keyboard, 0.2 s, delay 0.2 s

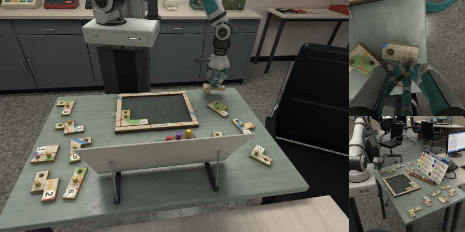R 219 502 916, 0 100 0, 80 0 60, 7, tips 0 -12 146, 11 -3 147, 6 9 147, -7 9 147, -11 -3 147. Base. Camera 568, 2 62 79, 100 -4 0

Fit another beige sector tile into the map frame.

> a18 r1 s24 e16 x7
